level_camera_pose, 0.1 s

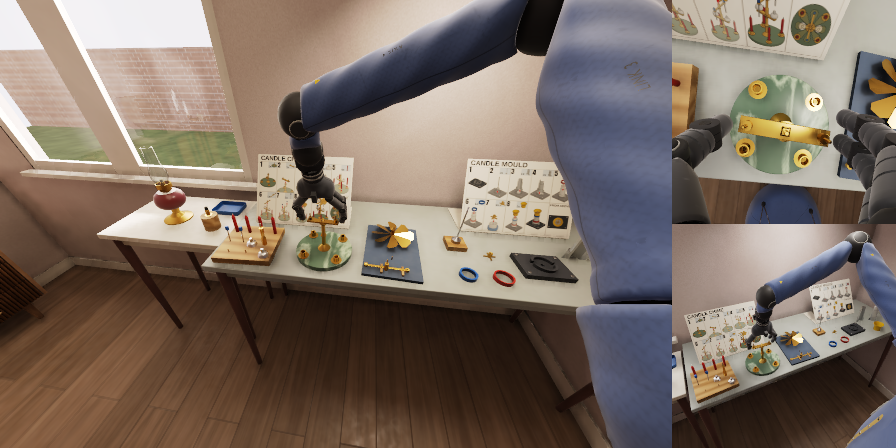R -49 412 646, 8 94 34, 100 -6 -7, 114, tips 0 -69 177, 15 67 178, -15 69 178. Base. Head -7 34. Camera 1372, 0 57 82, 100 0 0
R488603412508594534600494493114t500500500i500500500m500500500 B500500500 E500500

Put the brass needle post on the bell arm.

R488601412508594534600494493114t500499500m500499500
